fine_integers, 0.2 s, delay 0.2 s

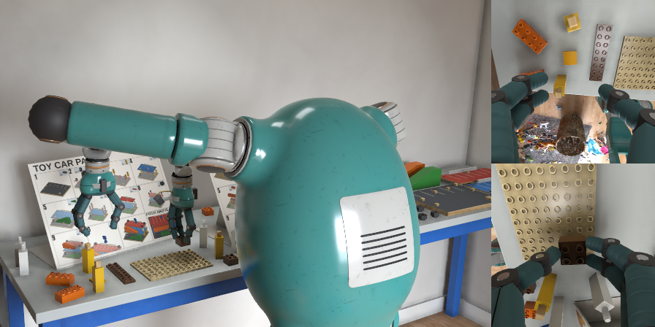R 437 120 70, 0 -1 -100, 100 6 0, 28, tips 0 -23 145, 12 22 147, -12 22 147. L 399 373 153, 1 0 -100, 5 -100 0, 58, tips 0 38 145, 12 -37 147, -12 -37 147. Base. Camera -1074 863 714, 82 -51 -25, -53 -85 3
43690,11981,7009,21573,22795,-126,2765,0,-2289,14529,1152,2182,14661,-1152,2190,14660,39933,37258,15263,-31395,-722,-163,5780,0,3838,14538,1151,-3652,14677,-1152,-3652,14677,0,0,0

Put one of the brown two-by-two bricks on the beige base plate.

43786,12084,5724,21620,22846,-42,1282,0,-1756,14381,1151,1806,14522,-1151,1815,14521,39931,37209,15285,-31397,-723,-168,5779,0,3808,14535,1151,-3649,14695,-1151,-3650,14695,-4,0,0
